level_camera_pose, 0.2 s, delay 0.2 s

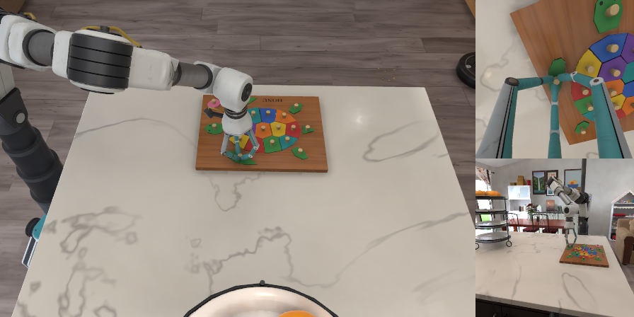R 1 979 742, 4 100 3, 76 -5 64, 7, tips 0 -8 198, 11 6 198, -9 5 198. Base. Camera 1013, 0 80 60, 100 0 0
R500745435504600503576495564007t500500500i500500500m500500500 B500500500

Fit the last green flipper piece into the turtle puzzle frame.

R500745435504600503576494564012t500497500i503502500m498502500
